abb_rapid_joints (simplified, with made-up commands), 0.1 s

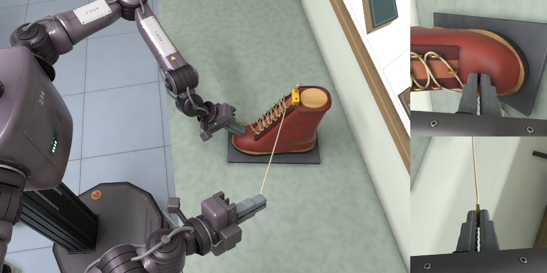R joints 130 79 -121 113 -21 2 -10, 622 -243 404, 82 50 -27, 5 42 91, 3. L joints 87 40 -108 102 -38 -42 42, 614 120 88, 71 -6 -70, -70 6 -71, 3. Torso joints 714. Base. Camera 565 -500 1103, -5 51 -86, 100 -3 -8
T_ROB_R: MoveAbsJ [130.4,79.0,-121.2,113.0,-20.7,2.2,-9.8], v10, fine, tool0;
T_ROB_R: g_MoveTo 3.1;
T_ROB_L: MoveAbsJ [87.1,39.9,-108.3,101.8,-38.3,-41.6,42.0], v10, fine, tool0;
T_ROB_L: g_MoveTo 3.3;
Set_torso [713.6];
Set_base [0.0,0.0,0.0];

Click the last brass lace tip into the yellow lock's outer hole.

T_ROB_R: MoveAbsJ [130.3,78.7,-121.1,113.0,-20.7,2.1,-9.6], v20, fine, tool0;
T_ROB_R: g_MoveTo 0.3;
T_ROB_L: MoveAbsJ [87.0,39.8,-108.3,101.6,-38.2,-41.4,41.9], v20, fine, tool0;
T_ROB_L: g_MoveTo 6.7;
Set_base [0.1,0.1,0.0];
